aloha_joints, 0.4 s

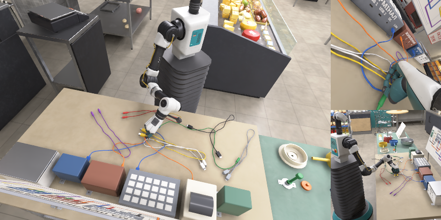R joints 4 27 101 -12 -97 61, 379 -475 1, -19 -8 -98, 41 -91 0, 0, tips 18 45 106, 18 59 108, 6 45 63, -10 43 56, -22 42 51. Torso joints 328. Base. Camera 899 -759 910, -54 38 -75, 51 86 7
[0.078, 0.469, 1.766, -0.203, -1.693, 1.056, 0.00, 0.018, 0.045, 0.106, 0.018, 0.059, 0.108, 0.006, 0.045, 0.063, -0.010, 0.043, 0.056, -0.022, 0.042, 0.051, 0.328, 0.000, 0.000, 0.000]

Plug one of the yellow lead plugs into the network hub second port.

[0.079, 0.469, 1.766, -0.202, -1.692, 1.056, 0.05, 0.018, 0.032, 0.107, 0.018, 0.060, 0.108, 0.006, 0.044, 0.073, -0.010, 0.040, 0.063, -0.022, 0.039, 0.057, 0.328, 0.000, 0.000, 0.000]
